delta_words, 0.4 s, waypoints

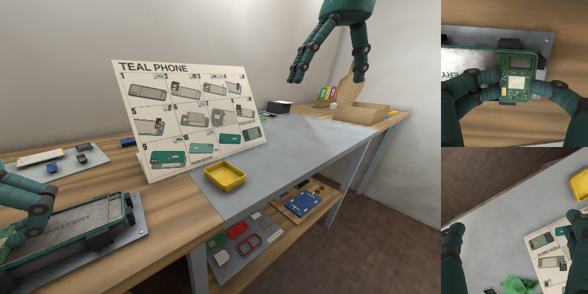R 227 -4 344, 0 100 0, -99 0 -13, 126, tips 0 -75 146, 12 74 147, -12 74 147. L -280 190 113, 0 100 1, -83 0 -55, 33, tips 0 27 130, 12 -23 131, -12 -23 131. Base. Camera 227, 0 43 90, 100 0 0

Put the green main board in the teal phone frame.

R right 0 L down 1 open 8t500504500i500496500m500496500 B500500500
